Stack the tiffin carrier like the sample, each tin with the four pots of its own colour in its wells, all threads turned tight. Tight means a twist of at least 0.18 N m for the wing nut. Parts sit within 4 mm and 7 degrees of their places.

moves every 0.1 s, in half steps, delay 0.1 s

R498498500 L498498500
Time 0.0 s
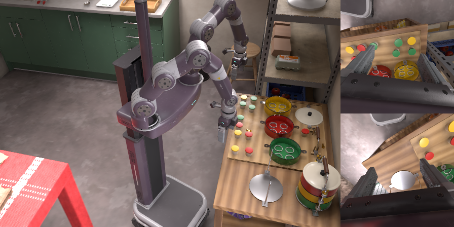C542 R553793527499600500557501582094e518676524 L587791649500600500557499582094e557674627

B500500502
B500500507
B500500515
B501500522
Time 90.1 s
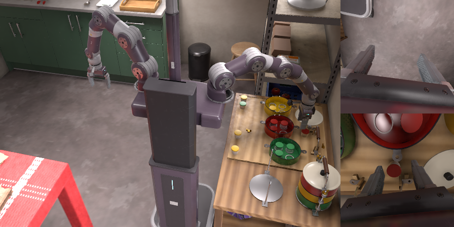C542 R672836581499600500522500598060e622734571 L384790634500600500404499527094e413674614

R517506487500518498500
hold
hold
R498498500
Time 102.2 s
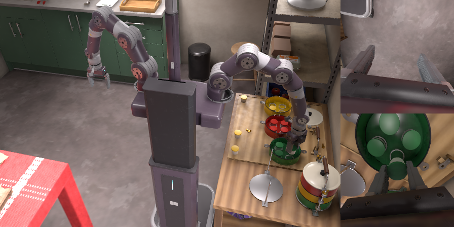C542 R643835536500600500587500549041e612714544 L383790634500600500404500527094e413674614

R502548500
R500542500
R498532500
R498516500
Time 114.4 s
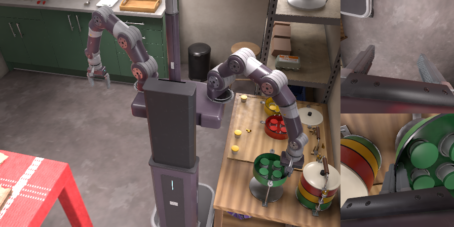C542 R621821487499600503404498527006e594706514 L383790634500600500404499527094e413674614

hold
hold
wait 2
R500498502
R500500502
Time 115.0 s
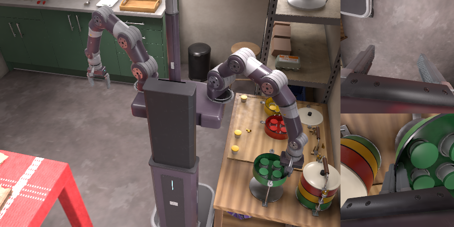C542 R621821487499600502404498526006e594706514 L383790634500600500404499527094e413674614

hold
hold
hold
R498520502
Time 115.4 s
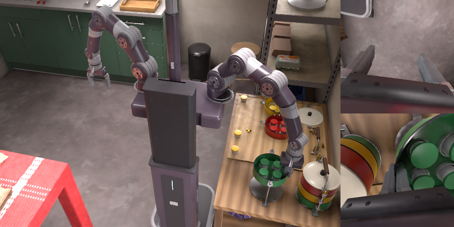C542 R621822487499600502403498526006e594707514 L383790634500600500404499527094e413674614

R498546502
R500562502
R500566500
R500566502
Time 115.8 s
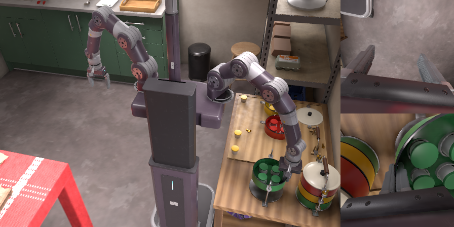C542 R621835487499600503403498526006e597718511 L383790633500600500404500527094e413674614

R500562502
R498554502
R498540502
R500530502
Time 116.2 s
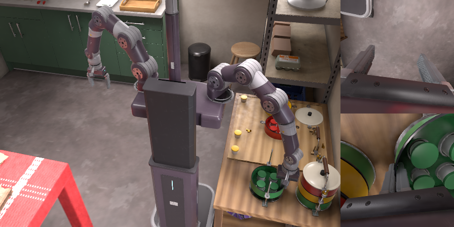C542 R621847487499600503404498526006e598729510 L383790633500600500404500527094e413674614

R500522502
hold
R498500502
hold
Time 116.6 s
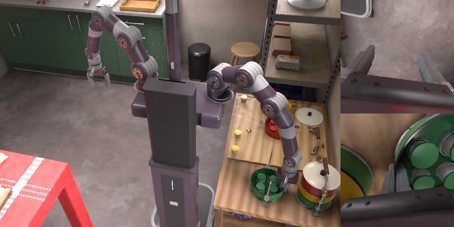C542 R621850487499600502403498526006e598732510 L383790634500600500404500527094e413674614

hold
R500496502
hold
hold
R500498500
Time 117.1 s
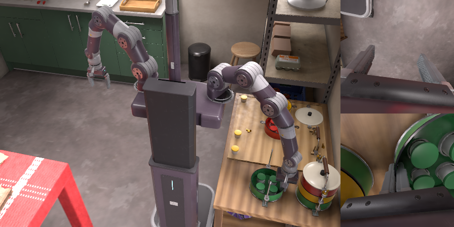C542 R621850487499600502403498526006e598732510 L383790633500600500404499527094e413674614

R500500500498500500518
hold
hold
hold
